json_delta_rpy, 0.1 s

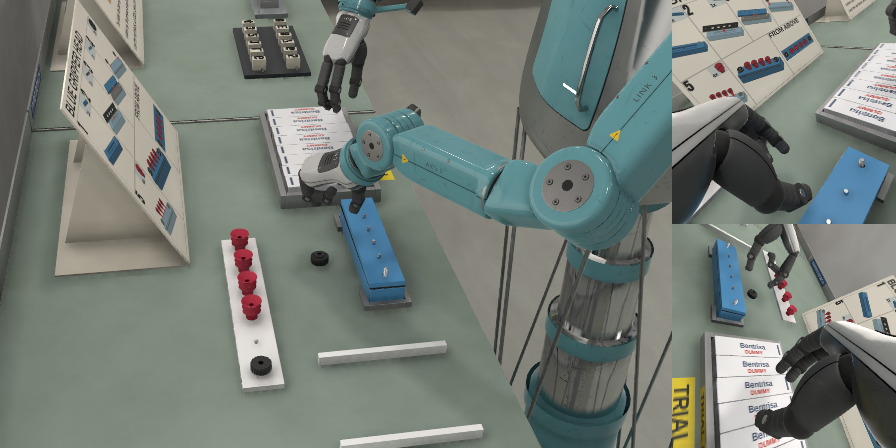R 355 -329 131, 0 0 -100, 67 74 0, 46, tips 15 16 124, 21 77 125, 4 77 125. L 416 -68 87, -21 -37 -91, -88 47 2, 26, tips 15 -18 124, 15 -76 126, 6 -44 75. Base. Camera 645 1084 805, -17 -82 -54, -98 18 3

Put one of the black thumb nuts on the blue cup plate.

{"right": {"grip": 0.49}, "left": {"position": {"x": 6.5, "y": 8.6, "z": -0.6}, "rotation": {"roll": -3.3, "pitch": 1.8, "yaw": -0.5}}}
